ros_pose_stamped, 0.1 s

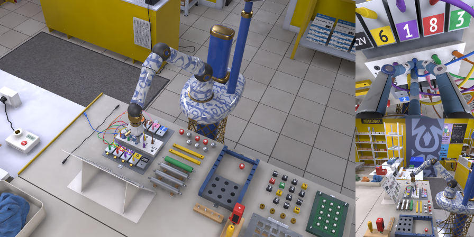R 526 -163 901, -4 -5 -100, -64 -77 6, 5, tips 0 -10 146, 10 6 146, -9 4 146. Base. Camera 1518 588 2382, -62 -31 -72, -49 87 4
pose: {position: {x: 0.5262, y: -0.1628, z: 0.9005}, orientation: {x: 0.940, y: -0.340, z: -0.010, w: 0.031}}
gripper: {position: 0.0051}
thumb: {thumb_x: 0.0000, thumb_y: -0.0100, thumb_z: 0.1459}
index: {index_x: 0.0097, index_y: 0.0061, index_z: 0.1461}
middle: {middle_x: -0.0092, middle_y: 0.0044, middle_z: 0.1459}
base: {forward: 0.0000, left: 0.0000, turn_left: 0.000}

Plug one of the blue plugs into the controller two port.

pose: {position: {x: 0.5261, y: -0.1628, z: 0.8935}, orientation: {x: 0.940, y: -0.340, z: -0.013, w: 0.030}}
gripper: {position: 0.0000}
thumb: {thumb_x: 0.0000, thumb_y: -0.0049, thumb_z: 0.1435}
index: {index_x: 0.0024, index_y: 0.0015, index_z: 0.1429}
middle: {middle_x: -0.0013, middle_y: 0.0009, middle_z: 0.1426}
base: {forward: 0.0000, left: -0.0001, turn_left: 0.000}
